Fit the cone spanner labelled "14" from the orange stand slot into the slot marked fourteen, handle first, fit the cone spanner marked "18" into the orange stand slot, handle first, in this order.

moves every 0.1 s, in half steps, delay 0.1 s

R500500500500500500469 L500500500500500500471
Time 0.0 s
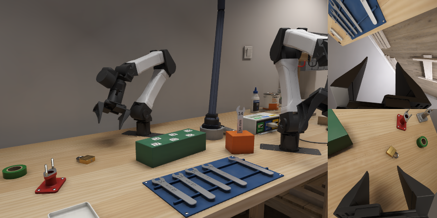C509 R452549476481579441415457469075 L596548412456580460590541483075

R498498498500496502500 L498494506498504498500
R496496494500490506500 L493486516496510496500
R497496492501482510500 L481472533493520491500
R493494489501472514500 L468458550491532489500
R491490485501466518500 L457448559487538487500
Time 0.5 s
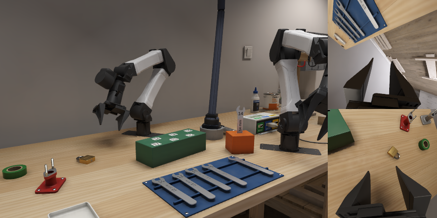C509 R452551476484580442419455461057 L593546417455581463589538474046

R491488483502464520500 L451446562487538487500
R493490485502464520500 L451448564489536487500
R493492487503464518500 L453450565491534487500
R493494487503464518500 L457450567491534487500
R493494487503464518500 L459450567489534487500
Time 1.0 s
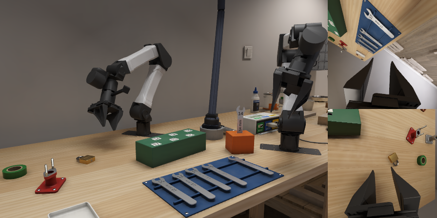C509 R451551474490580441442447438044 L581535432452583471578526444046

R493494487501462518500 L459450571489536487500
R495494490501464518500 L462454573489534487500
R499496490501462516500 L476466582491534487500
R501498488503462516500 L493480592491534489500
R503498488503460514500 L508492601491534491500
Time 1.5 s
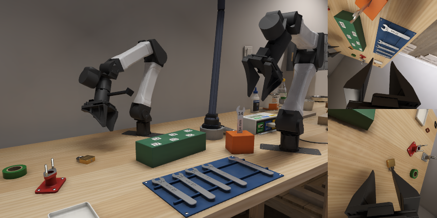C509 R451551472496581441472443423044 L572526451452586481558514420046

R503498490503462516500 L514496601488534493500
R503498490501462516500 L516504583486532495500
R503500490501462516500 L511514561484532499500
R501500490499462514500 L510520533482530501500
R501498490499464514500 L505522514480530502500
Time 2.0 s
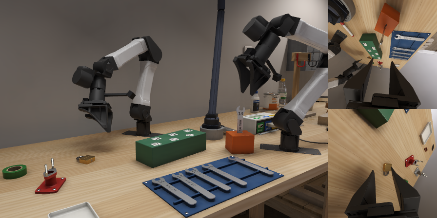C509 R451552470502582443505443418044 L574526471448584488529504404046

R501498490499468512500 L502518504480526504500
R503498492499474508500 L500514500484520505500
R502498494500484504500 L498508500490510505500
hold
hold
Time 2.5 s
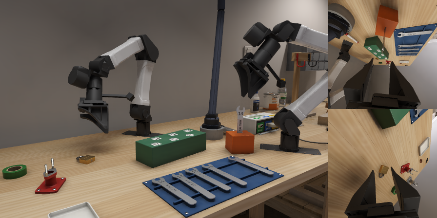C509 R450552469506582443526443422044 L574529473443581488511493401046

R502496498
hold
hold
hold
hold
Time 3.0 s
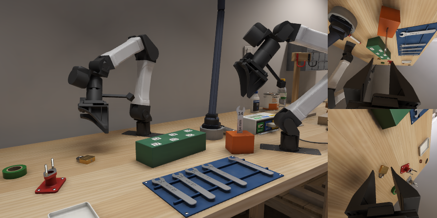C509 R450553469506582443526443422044 L575529473443581488511493401046

R502498496500492502500 L498514500500500500482
R502498496498484504500 L496528500504502498500
R502498494497476508500 L492548497506504496500
R501496492497470512500 L488558495508504499500
R501496490497466514500 L482560495506504496500
R501498488495464514500 L478554494504504496500
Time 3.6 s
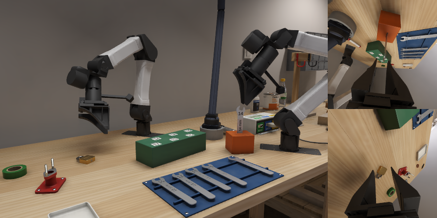C509 R450553468509582443539444427044 L574537472446583492510496401028

R501500488495462514500 L476542496
R501502488497462514500 L478536498
R501500488497464514500 L484526501502504500500
R501498488495466514500 L492516499502504500472
R501498492495472510500
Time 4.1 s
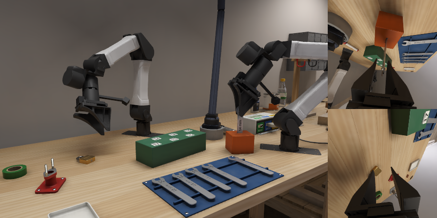C509 R450554466515582444565449444044 L569546471447584493509497400028

R500498494498480506500 L498508502
R500498494500488504500
hold
hold
hold
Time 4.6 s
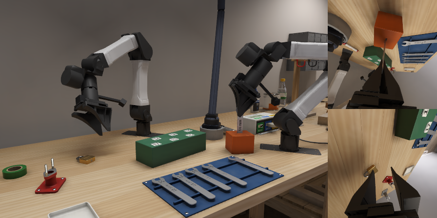C509 R450554465518581445576453455044 L569546471446584493508497400002

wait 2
R502498496500492502500 L498492502502502498500
R502498494498484504500 L500474502502500498500
R503500492495474508500 L500444502
R501500490493468512500 L498424502
R501500490493464514500 L498414502
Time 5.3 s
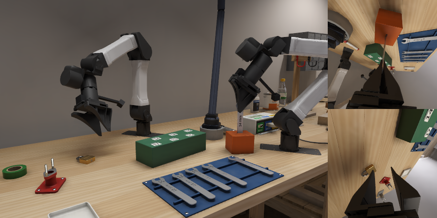C509 R450554464520581445582455465044 L569540471447585493508497400002

R499500490493462516500 L492418499500496500500
R499500492493462516500 L468434496500490502500
R501500492491462513500 L438444491497484508500
R501500490491462513500 L409462487495480510500
R501500490491462513500 L385478483493474508500
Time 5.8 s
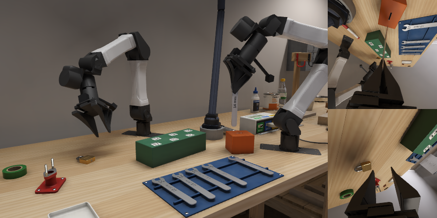C509 R449554462526581447594466494044 L562525470446584489516497401002

R499500488489462513500 L371486480493472510500
R499502490489462513500 L371490478493472512500
R499502488489462513500 L371492478493472514500
R501502488489462513500 L367492478493470512500
R501500486487464511500 L369494480493470512500
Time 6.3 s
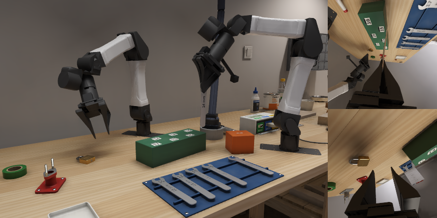C509 R448555460532580449594479526044 L533524466447580472539494408002

R501500486487462511500 L369496478493470512500
R501498488487464513500 L375498481495472510500
R501498490485464513500 L379500481496472506500
R501500490485464511500 L403506479498476500500
R503502488487464511500 L428516476502480496500
